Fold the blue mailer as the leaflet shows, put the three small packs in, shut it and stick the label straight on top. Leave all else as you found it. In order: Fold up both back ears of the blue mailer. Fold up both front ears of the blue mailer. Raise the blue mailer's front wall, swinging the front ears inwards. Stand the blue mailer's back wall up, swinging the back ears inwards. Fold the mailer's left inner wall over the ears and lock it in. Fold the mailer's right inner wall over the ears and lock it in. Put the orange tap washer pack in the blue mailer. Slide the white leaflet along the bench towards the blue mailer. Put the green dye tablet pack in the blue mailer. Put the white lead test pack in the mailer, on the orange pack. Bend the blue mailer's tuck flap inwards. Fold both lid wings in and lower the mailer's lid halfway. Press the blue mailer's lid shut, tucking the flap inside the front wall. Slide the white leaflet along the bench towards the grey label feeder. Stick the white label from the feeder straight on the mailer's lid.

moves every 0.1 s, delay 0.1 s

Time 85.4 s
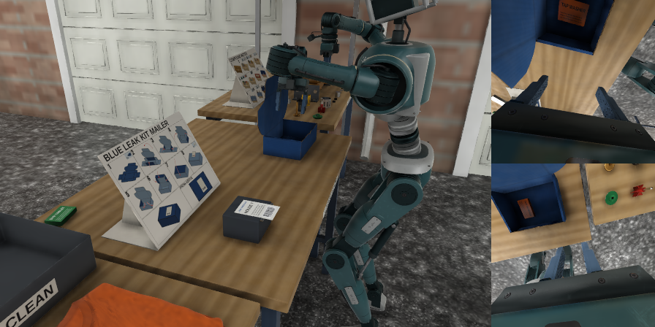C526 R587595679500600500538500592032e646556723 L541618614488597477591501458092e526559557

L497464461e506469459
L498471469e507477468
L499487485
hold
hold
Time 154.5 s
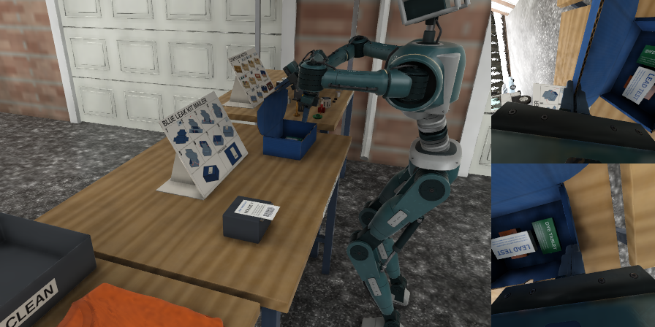C526 R566651678487599506542500591000e630572717 L531607651427559534554581476002e551573560

L495509502509499523500
L493509502509499523500
L493509503509499523500
L492509503509499522500
L491509503509498522500e503518514
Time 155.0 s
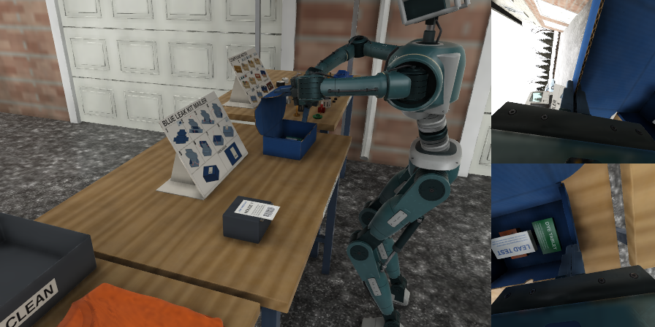C526 R566651678487599506542500591000e630572717 L529610652411516542514599494002e551582561

L491510503509498522500e504518516
L491510503509498522500e505520517
L491509503509498521500e506521517
L493507502506498515500
L496504501503498506500
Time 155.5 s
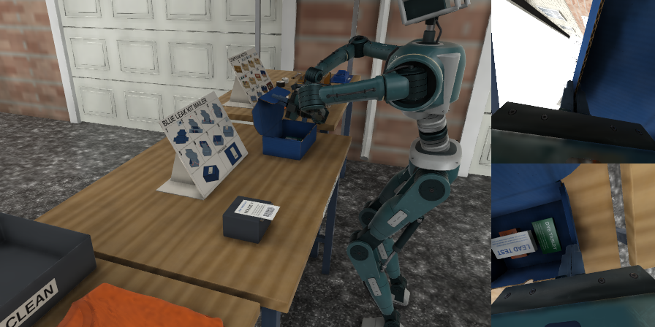C526 R566651678487599506542500591000e630572717 L526614653413472541475596512002e553592568

hold
hold
L498501500499498498512
L499500499499498497525
L499499499499498497500
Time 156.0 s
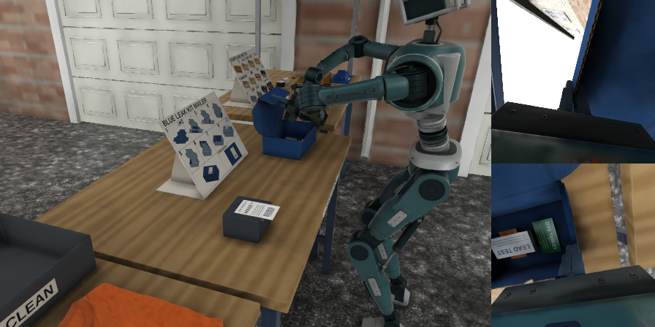C526 R566651678487599506542500591000e630572717 L526614653413471541474596512009e554594569

R501505502500500500511 L501498499498499495529
R503495507 L511495495494499485500
R506482514500500499520 L522491490489499476522e494479483
R507471515 L530485487487500472500e495475484
R507471513 L534481483488500471500e496474485
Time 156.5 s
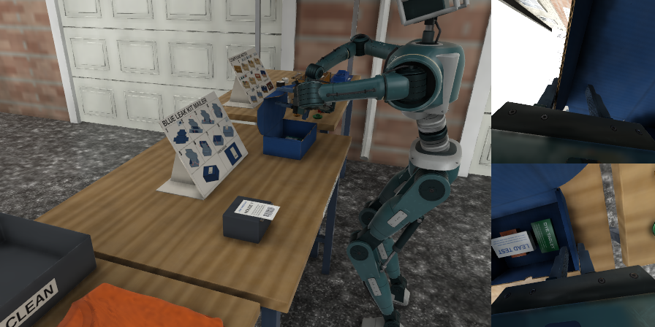C526 R568646682487599506541500591022e633571719 L533611650409500541500600500054e552589564

R504482508 L531477471489500475496e497476477
R502492505500498500503 L523475461492501479495e498477464
R504489512497489503500 L502473468498505479500
R508480523494480505500 L485472481503509477500
R512475529493475506500 L480478490505511476500
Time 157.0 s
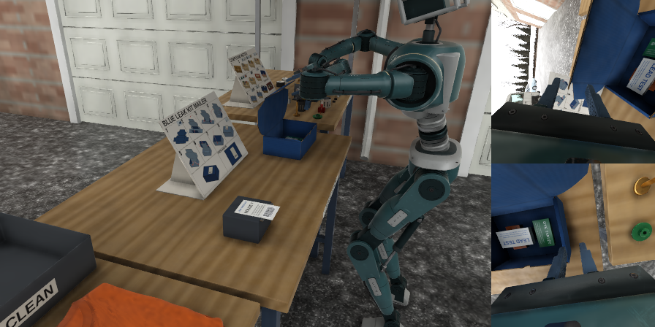C526 R570636688484599501531504595025e640566723 L542598635422544544542589485049e551576547

R511475529493474506505 L482486492505511475500
R509476527493473506500 L485493492504510474500
R506477525493473507503 L487497493503509473497
R501481521494474508500e518503505 L489501494503509473500
R496484517494474509503e507503502 L490503493503509474500
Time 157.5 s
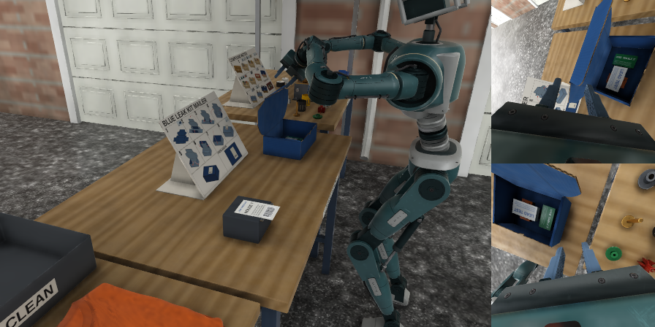C526 R575623702476595478483518597033e660569732 L533593631459570559576562479046e556573527

R489487513494474510500e501507501 L488506492502509473500
R484490509495475511500e493508499 L486509491502509473500
R478495505495475513500e483508496 L482517489502510474500
R472498501495475514505 L477524486501509476500e495516514
R468500497495476514500 L473532485500507480500e495514516
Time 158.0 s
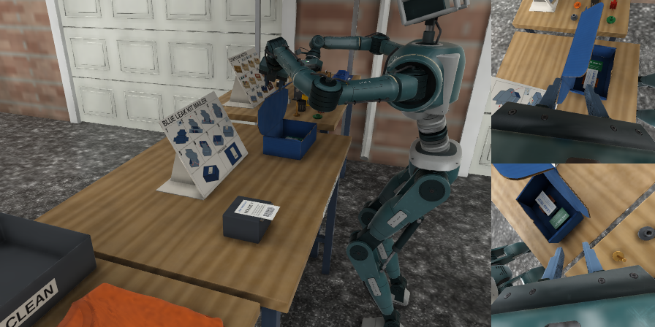C526 R567618708473586457437518576040e659572732 L525599626507577564592520466046e556578527

R467501495495477515503 L471536485500505486500e495511517
R466502495494477515500 L470542483499504489500
R468501496495479514500 L473537485499503492500
R480502498497487509500 L483525491499501495500
R494501500499496504500
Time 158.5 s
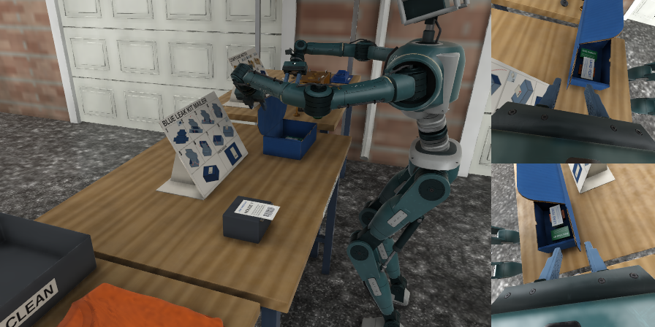C526 R550618706474574438410504543044e639578724 L510617618530573562591498458046e553586537

L500499499
hold
hold
hold
R498507494500500500496 L503507507500500500496
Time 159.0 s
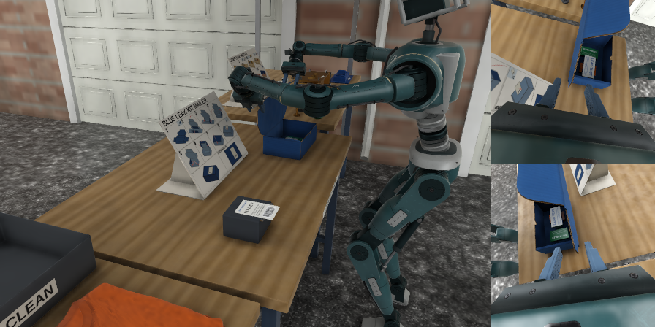C526 R550618706473573437409503542044e638579723 L510618618530573562591498459046e553586539

R496514488500501501500 L506514513
R494518486501501501496 L507518516500500501496
R495517487501502501500 L507517516
R496516486500502501496 L507516516500500501495
R496516488 L507516515
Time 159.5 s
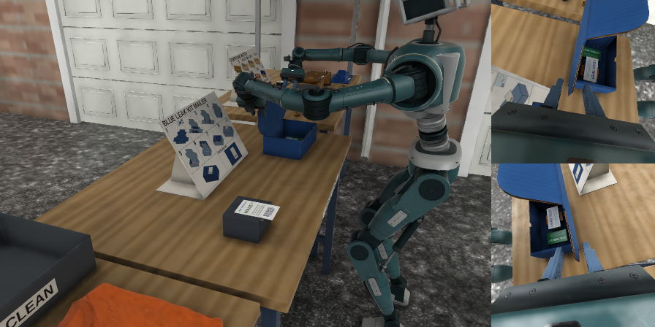C526 R548625700471573438410501543036e638582723 L513624624529573562591499459038e553590541

R497510492 L504510509
hold
hold
R500500501500500500496 L500500500501500500496
hold
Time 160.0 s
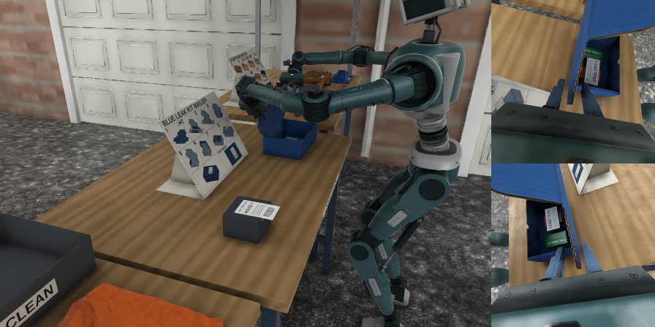C526 R547629697470573438410501544029e637585722 L515629628529573562591499459029e553592542

R500500500500500500496 L500500500500500500496
hold
R500500500500500500496 L500500500500500500496
hold
R500500500500500500496 L500500500500500500496
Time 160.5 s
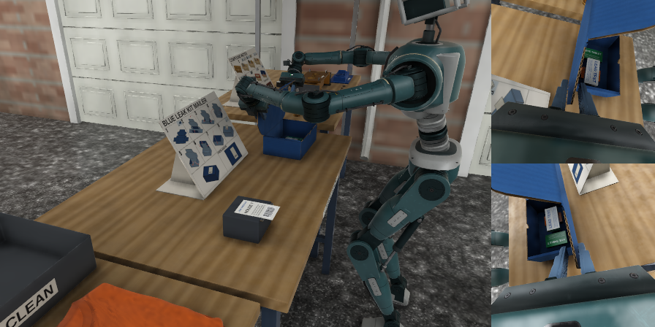C526 R547629697470573438410501544020e637585722 L515629628529573562591499459021e553592542

hold
R500500500500500500496 L500500500500500500496
hold
R500500500500500500497 L500500500500500500497
hold
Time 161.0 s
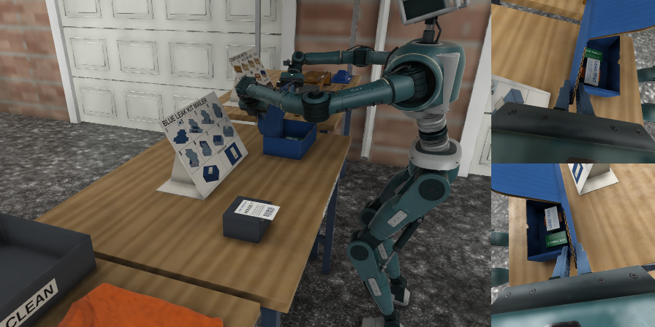C526 R547629697470573438410501544009e637585722 L515629628529573562591499459010e553592542

R500500500500500500497 L500500500500500500497
hold
R500500500500500500497 L500500500500500500497
hold
hold
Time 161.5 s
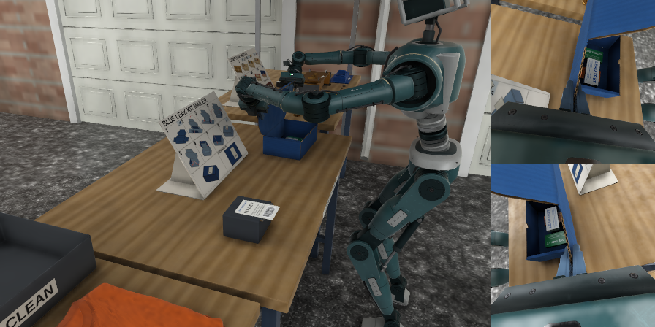C526 R547629697470573438410501544002e637585722 L515629628529573562591499458003e553592542

R500500500500500500506 L500500500500500500506
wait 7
L500500499
hold
hold
R502500498501510500500 L503500499500491500500
R505500497501519500500 L506500498500481500500e507499468
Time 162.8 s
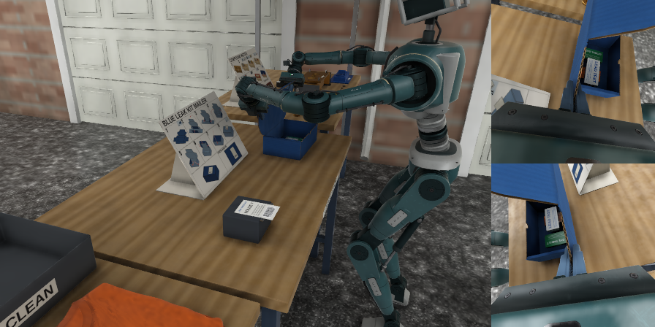C526 R547629697470573438410501544002e637585722 L515629628529573562591499458003e553592542

R508500495501523500500 L509500498500477500500e509496464
R507500495500523499500 L508500498499477500500
R505500494500523499500e522486510 L508500500499477500500
R505501494500523499500e515482507 L508500500499476500500
R505501493500524499500e510482504 L508500501499476500500
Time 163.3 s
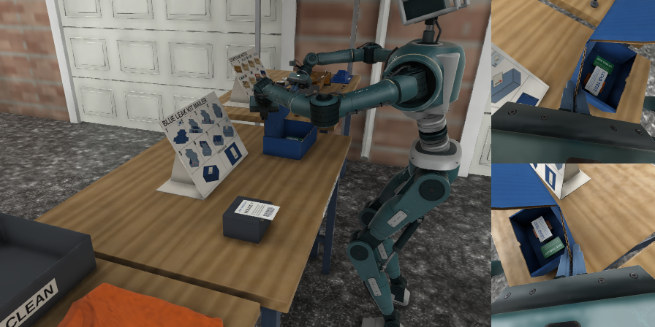C526 R549629695449573455434500575002e652581730 L518629627503573568600500496003e557590526

R504501493500523499500 L508500502499477499500
R503501493500522499500 L507500503499478499500
R503502492500522499500 L508500504499478499500
R502502491500523499500 L508501504499477499500
R501502491500523499500 L507501505500477499500
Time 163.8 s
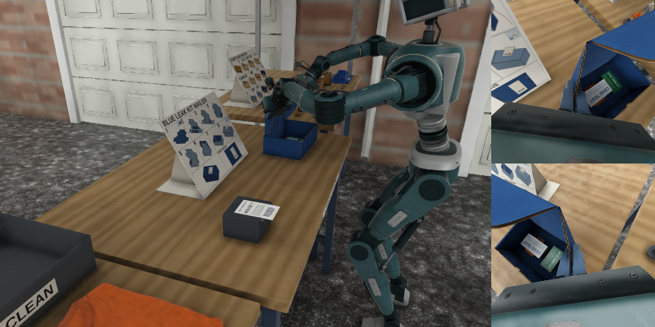C526 R552629691434573481472500596002e655573731 L523629627473573563592500539003e559587521

R500502491500522500500 L507502506500478500500
R500503491500522500500 L507502507500478500500
R499502491500522500500 L506502507500478500500
R499502491500522501500 L506502508501478500500
R498503490500522502500e471505485 L506502508501478500500
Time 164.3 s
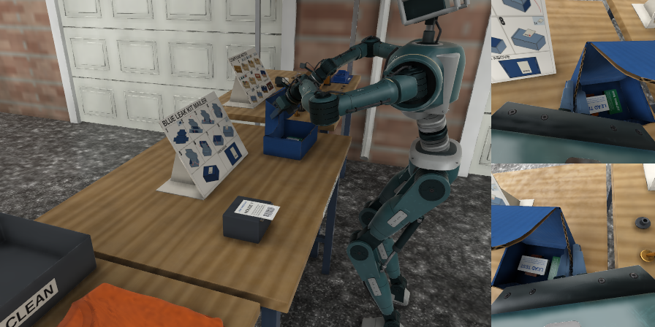C526 R552629687432572511515499599002e647574728 L526629630448572546567501574003e556590529

R499504490500522503500e471504483 L507503508502478501500
R500505489500520505500 L508505507503479503500e495511533
R502508490502517508500 L510507505504482506500e498512528
R506511491504511513500 L511510502506489510500e502514515
R511515491507504517500 L514514498508496516500e505520503
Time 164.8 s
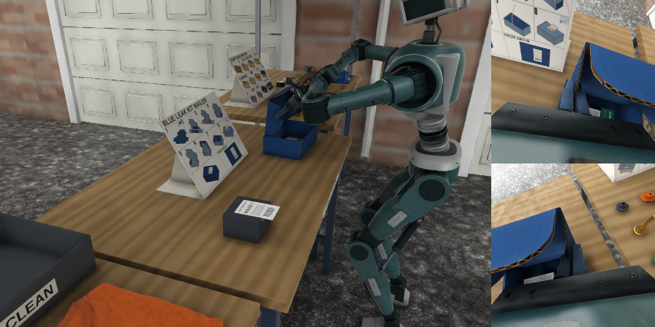C526 R553630683435565539552501585002e633577719 L530630632428565524531499595003e553595545

R512518492508499519500 L515516496508501519500e507521497
R511518494509498519500 L513517496508502519500e508521496
R510519494509497519500 L512518497507503519500e509522499
R509520495509497519500 L511519497507503520500e509522500
R508520496510497518500e499534490 L510520497506503521500e509521502
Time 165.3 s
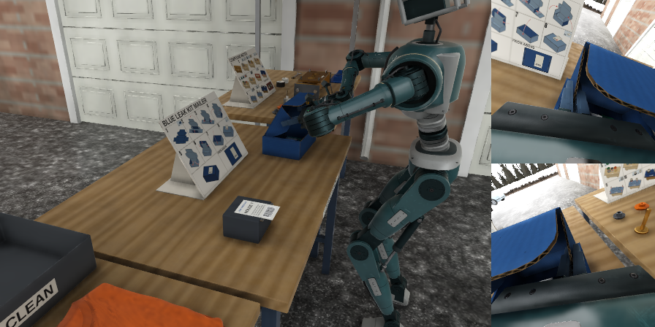C526 R559637679418530549553507585002e630590716 L537637629410530531530493595003e557606545

R507519496510497516500e505536492 L508518498505504519500e508517503
R505513497507497510500e505525495 L506512499502503512500
hold
hold
R500502498
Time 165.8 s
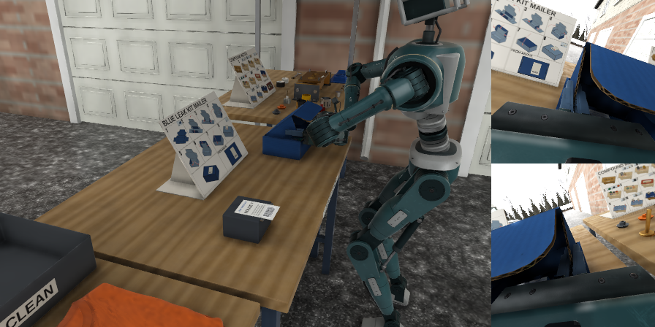C526 R563643678412502548548507588002e631603713 L540643627407502536535493593003e560614545

L501501502499501500517
L501502502498502501500
L504502499498502502520
L518500491498502501500
L531497484497502500505
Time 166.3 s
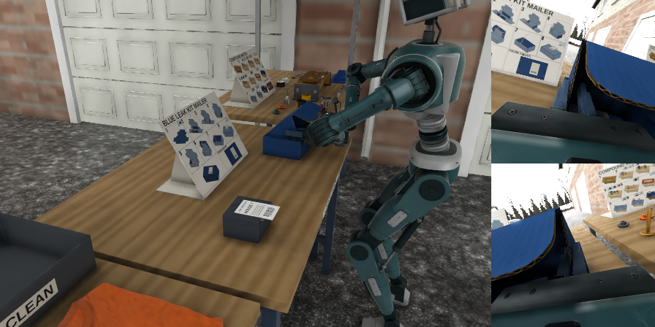C526 R563644678412502547547507588002e631603713 L541644627407501537537494593022e560614545

L530494477496503500500e507503479
L518491471494504500500e506495467
L498485465492506499500e502474452
L481478466489507498506e501456444
L473468483487506496500e500452458
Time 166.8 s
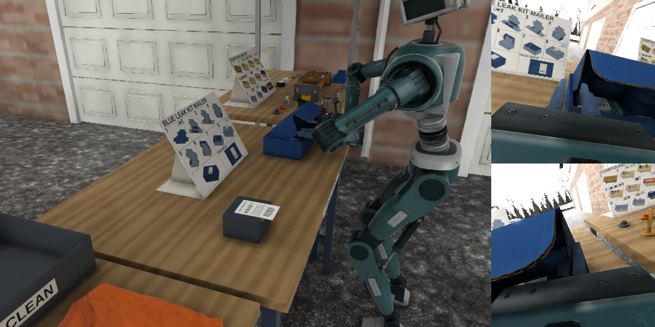C526 R563644677411502546546507588002e631603713 L551639614410506544544502590027e563611530

L473459501485505495504e496453477
L475454511485504494500e494457490
L475453512485503494504e494457496
L475453512484503494500
L476455512484504493506
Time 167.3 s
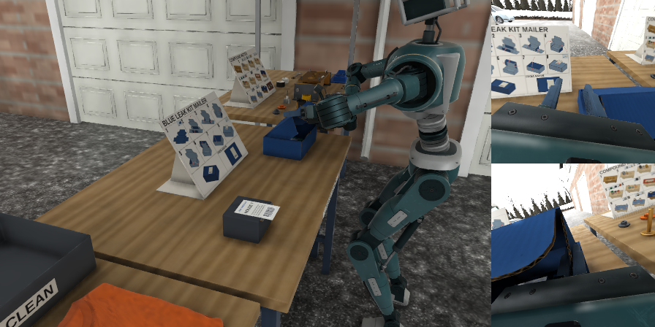C526 R563644677411502546546506588002e631603713 L537617613416526548553521582041e561586517

L477454514483505492500
L479457515482506492508
L487467519479508490500e495460522
L497480522476511489508
L510497524476513488500
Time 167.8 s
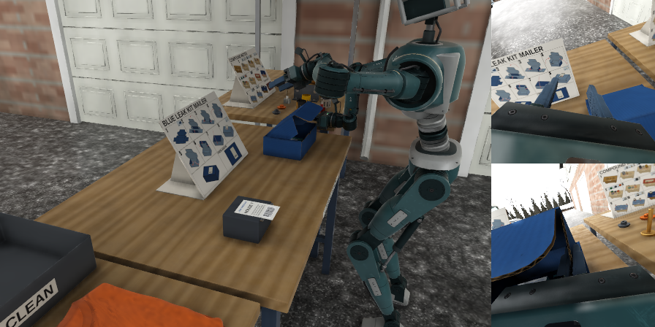C526 R563644677412502547547506588002e631603713 L526595621426552543565538565055e558565523

L518511524477515487508
L523521523478515486500
L526525523479516486508
L529527524480517486500
L529526523481518486508
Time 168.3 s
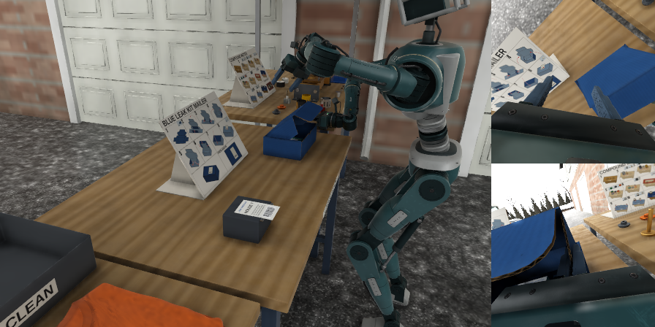C526 R563644677411502546547506588002e631603713 L534599632450580532586542531076e555556542

L529525523483519485500
L528525523484520484508
L528525523486520483500e500510541
L528524523487520482508
L528523522487520483500
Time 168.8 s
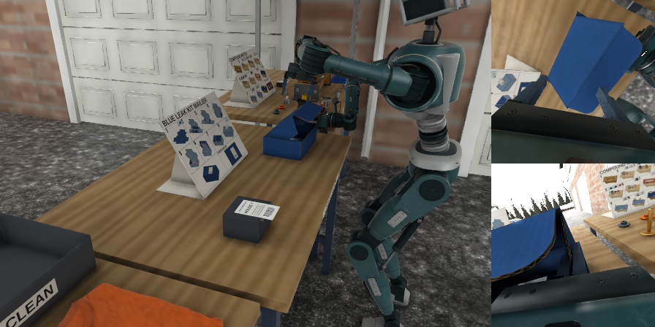C526 R563644677411502546547506588002e631603713 L552614646487598512597515483095e554560565

L526521520488519484500
L516513513493512490500
L506505505
hold
hold
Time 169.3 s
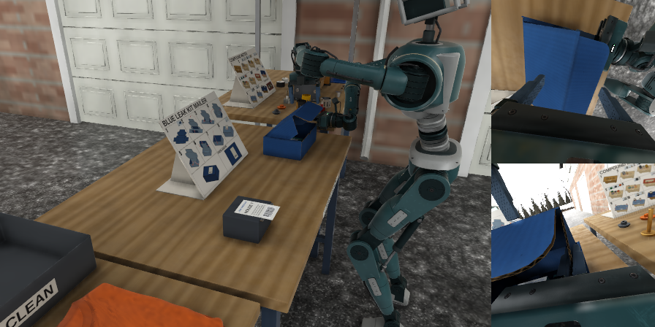C526 R563644677411502546546506588002e631603713 L562622654510599495590489458103e557567582

hold
hold
L499500500
L498500500
hold
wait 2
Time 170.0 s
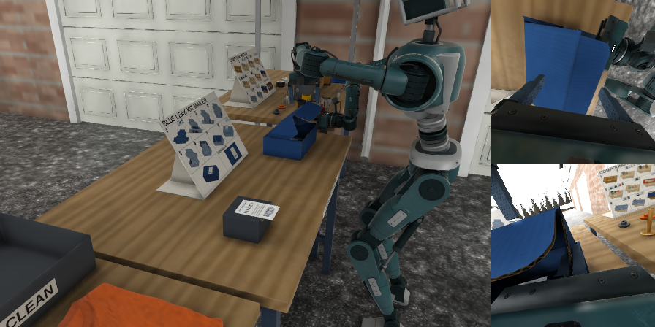C526 R563644677411502546547506588002e631603713 L562622654510599496590489458103e557567581

R499501501500501499490 L502506498500500501486
R499501501500501499517 L503512497501500503472
L503515496502499503500
R503501499500500499520 L503514496502499503500
R517499491501499499500e512514504 L502509497
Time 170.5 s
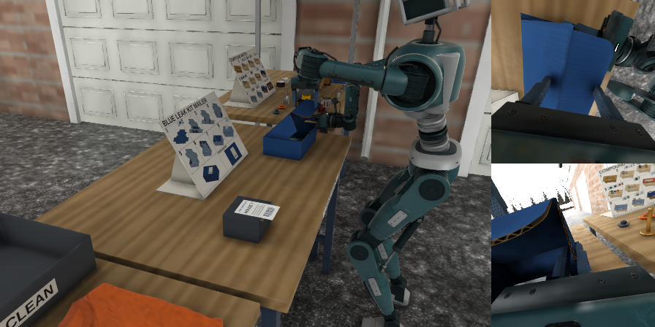C526 R563644678412503547547506588013e631603713 L563626653507600497591493459082e556568579

R533498486502498499505e524525507
R539495491503496498500e532521513
R536491501504495497500e538510520
R526485521504493495500e546487532
R514477535503491493500
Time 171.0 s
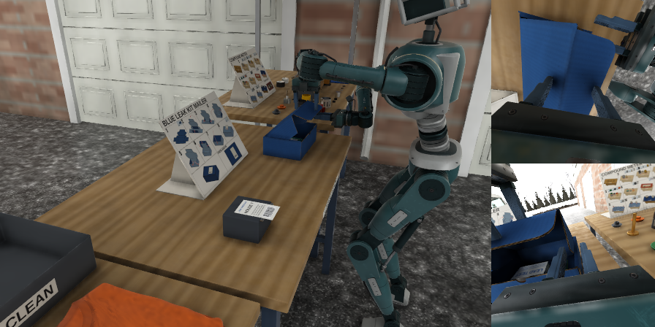C526 R579641674409506541541500591027e644610718 L563628652505600498591495459075e555569578

R500463530498491492500
R489453514492491492496e532449522
R482449504488491491500e525451515
R481451503486490490493e525453509
R481461502483489487500
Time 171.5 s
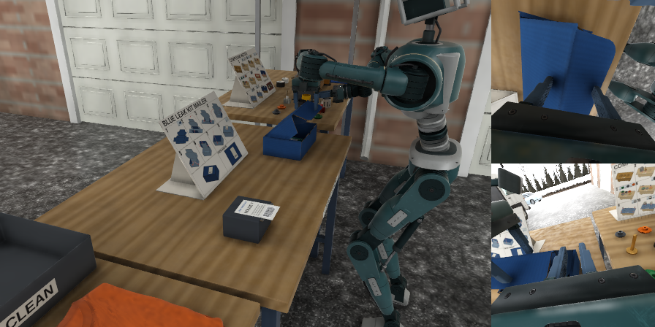C526 R576619685405523523525506597019e665587733 L563628652505600498591495459075e555569578

R481472501481489484497
R482486500479489482500
R485497499479488481496e506472498
R488502498481490483500e497468495
R490502499485493485500
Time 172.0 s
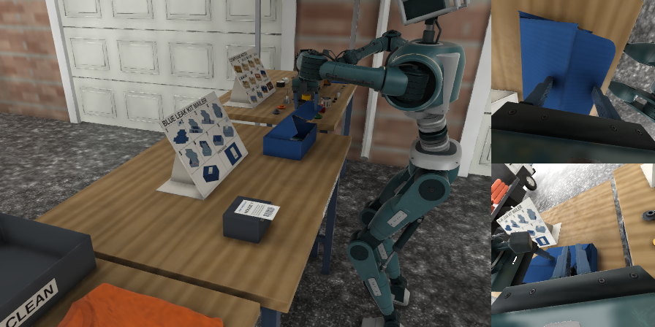C526 R567609686416553490511536593011e674568734 L563628652505600498591495459075e555569578

R492503500488494486497
R492503500488495486500e488492497
R491503500488495485500e484506499
R492504499487494484500e483516501
R488511500486493483500e476519499
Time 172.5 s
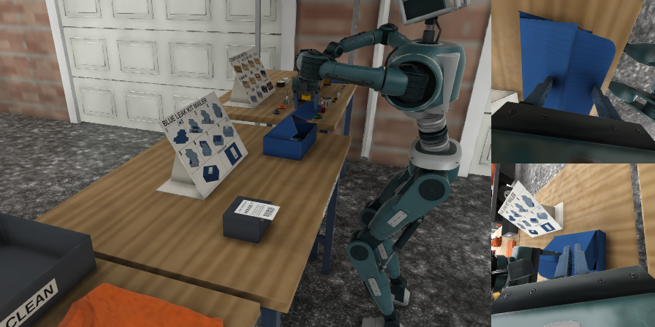C526 R562610686433567468514553583007e668560732 L563628652505600498591495459075e555569578

R481523502485493480500
R476535503487493481503
R474544504490495486493
R474550506493497490500
R474552508496498492500
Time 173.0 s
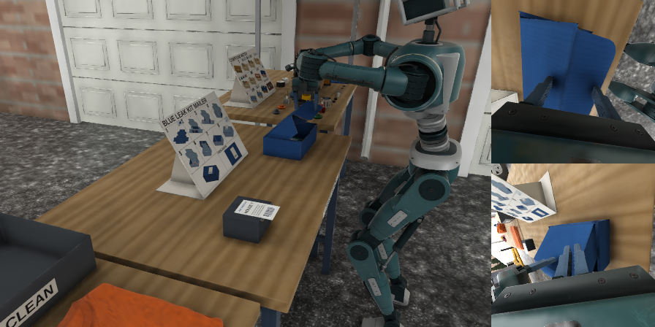C526 R551627688460574445524566571002e648573728 L563628652505600498591495459075e555569578

R475549508497499493500e463528476
R476547507497499493500e463528470
R478543502498499495500e463528466 L499503500502500504494e500495498
R482538488499499496500 L497508501506500515500
R486531478499500498500 L495512502509500522489
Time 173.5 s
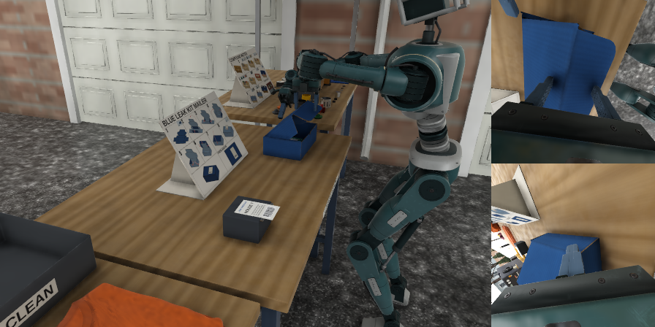C526 R538652689472574439529567568000e627589714 L563629652499600500591501459070e555568578

R492523475500501499500 L495515502508500519500
R497514480 L495517502506500513491
R499506489 L495517502504500509500
L495517502503500506494
L495518502502500505497
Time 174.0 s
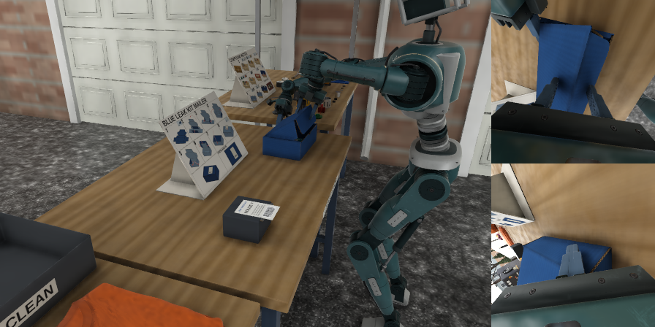C526 R535661680473574439531567568000e621596706 L561636653472595513587531461051e555567576

L498519501502500504510
L502519500501500501500
L506516498498500495517
L508510496493500485500
L509507495490500478514e500509502
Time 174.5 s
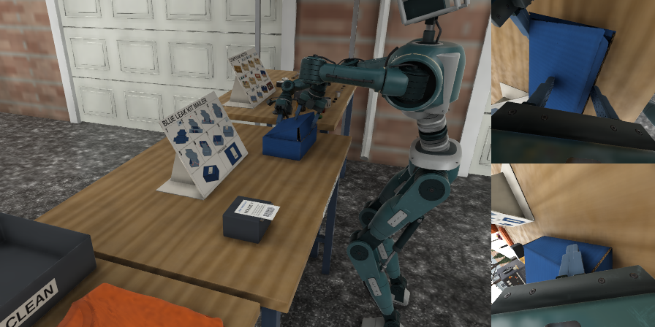C526 R535661679473574439531567568000e621596706 L562644653471595514586532461070e555571577

L510511495491500479500
L508515496493500484500
R500500501 L506517498496500491500
L503513499
L502508500
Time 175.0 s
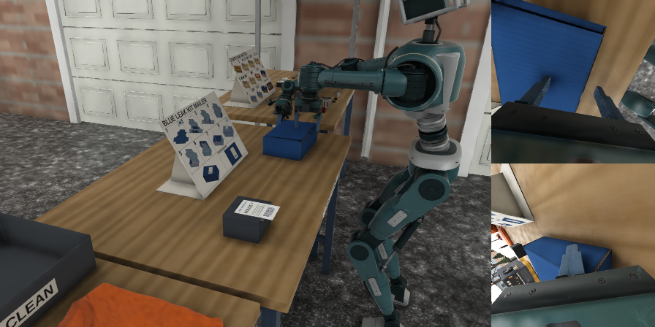C526 R536661680473574439531567568000e621596706 L565651651499600500591501459084e555577579

hold
hold
R503480516500501500500 L501477500
R507460532500503500500 L501456500
R512449536e519469527 L500464500500500499500e500480497
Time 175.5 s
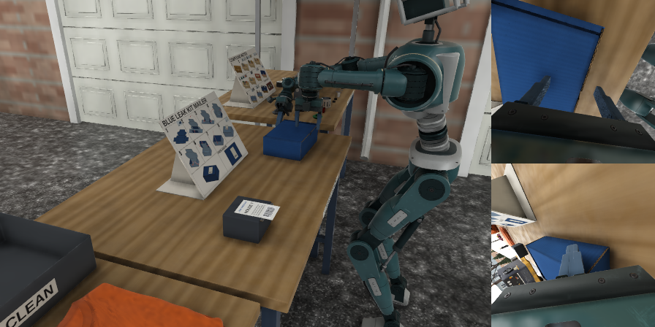C526 R536655684472574440532567567000e622594708 L565645651499600500591501459084e555577578

R518451529501501500500e523468527 L496487499500500500505
R530460517505500498500e532467530 L475497498503499508500
R542470506509500495500e539467529 L454495497507499517507
R549475500510500494500e539465524 L444493496508499521500
R548476499510500495500e536468518 L443492495508499522504
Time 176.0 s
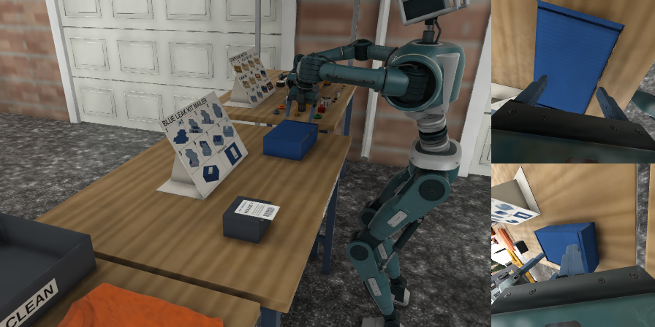C526 R552634694474581447536559572000e638577723 L553638650484598507590518460093e554570574

R548476499511499494500 L442492495509499522500
R549475500512499494500 L443491496509499522504
R549475500512500494500 L444492495509499522500
R548476500511500494500 L445491496509499521505
R548475500511500494500e532481503 L444491495509499521500e498503489
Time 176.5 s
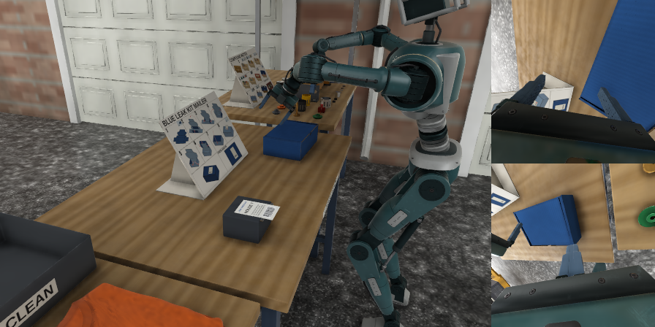C526 R578620693482592465540540582000e658562730 L522633648447582522575557468105e552568565

R548475500511500494500 L444490495509499522504
R548474501511500494500 L444489495509499522500
R548474501511500494500 L449491495508499520500
R548474501512500494500 L468495496505499513500
R549473500512500493500e525490497 L489498498
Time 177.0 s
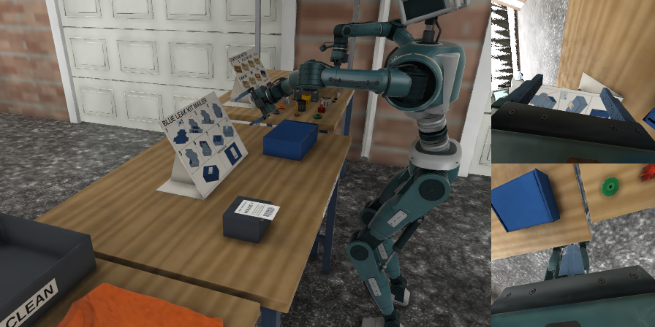C526 R604606693491598484544519588000e676555731 L494628646421553531549585480110e551572560

R549473500511500493500 L499499500
R545475501510500494500
R528484501507500496500
hold
R501499500
